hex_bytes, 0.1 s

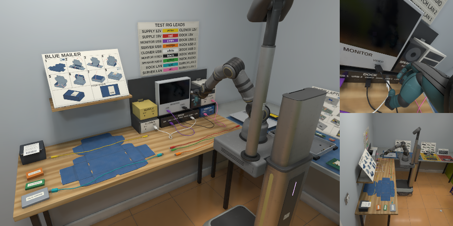R 170 578 1473, -31 95 11, 8 -8 99, 21, tips 14 16 91, 14 62 92, 5 37 62. Base. Camera 753, 0 40 92, 100 1 0

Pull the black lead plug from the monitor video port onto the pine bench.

86883D8157C286B8C7BDC800800800800800800800800800800800800
